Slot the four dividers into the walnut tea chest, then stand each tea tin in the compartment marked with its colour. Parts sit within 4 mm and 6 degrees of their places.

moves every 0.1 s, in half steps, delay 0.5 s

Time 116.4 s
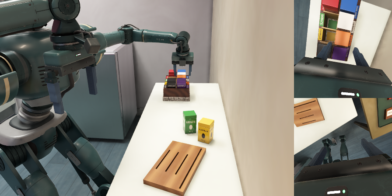C523 R454561389500600500455500411110e392518349 L543608574504595530598503480067e471552587

L507500379491512504500
L506502377491514504500
L507504379488514503500
L507504381488512503500
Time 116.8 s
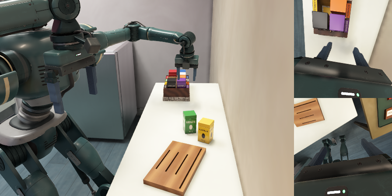C523 R454561389500600500455500411110e392518349 L544608551503597524596504472067e481547580

L507506379488512503500
L507508379490514502500
L507508379490514502500e538494420
L505510379488512503500e533494418
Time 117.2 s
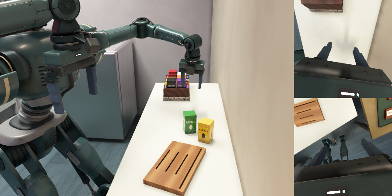C523 R454561389500600500455500411110e392518349 L546608525502599517593505463067e493543568

L505512379488512501500e529504417
L506516383490512500500
L506518393490512502500
L503520423494510501500
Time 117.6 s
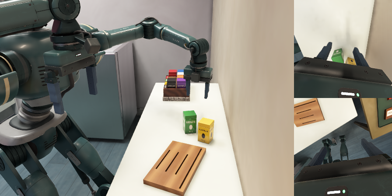C523 R454561389500600500455500411110e392518349 L548610495501600508588503452067e502541551

L503518454496506499500
L501510479
L501504496
hold
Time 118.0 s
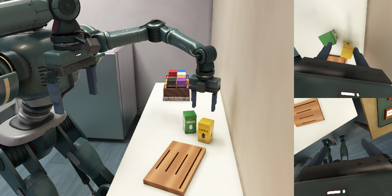C523 R454561389500600500455500411110e392518349 L549613473500600502584501446067e508543533

L500500502
hold
hold
hold
